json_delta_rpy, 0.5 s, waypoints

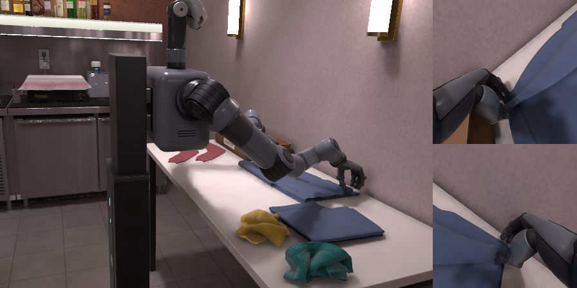R 753 -79 836, 20 0 -98, 98 3 20, 28, tips 17 24 123, 25 69 124, 6 69 124, -15 69 121. L 626 347 837, 0 1 -100, -100 -2 0, 28, tips 17 -25 124, 25 -69 125, 6 -69 125, -15 -69 121. Base. Camera -302 -1245 1367, 36 90 -25, 93 -37 4

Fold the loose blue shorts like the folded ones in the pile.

{"right": {"position": {"x": 0.2, "y": 0.3, "z": 45.3}, "rotation": {"roll": 0.1, "pitch": -0.1, "yaw": 0.0}, "thumb": {"thumb_x": 0.1, "thumb_y": -0.4, "thumb_z": -0.1}, "index": {"index_x": -0.4, "index_y": 0.1, "index_z": 0.0}, "middle": {"middle_x": 0.0, "middle_y": 0.1, "middle_z": 0.0}, "ring": {"ring_x": 0.3, "ring_y": 0.3, "ring_z": 0.0}}, "left": {"position": {"x": 13.5, "y": -3.0, "z": 45.3}, "rotation": {"roll": 0.1, "pitch": -0.1, "yaw": 0.0}, "thumb": {"thumb_x": 0.1, "thumb_y": 0.5, "thumb_z": 0.2}, "index": {"index_x": -0.4, "index_y": 0.1, "index_z": 0.0}, "middle": {"middle_x": 0.0, "middle_y": -0.1, "middle_z": 0.0}, "ring": {"ring_x": 0.4, "ring_y": -0.1, "ring_z": 0.0}}, "base": {"forward": -0.2, "left": 0.0, "turn_left": 0.0}}
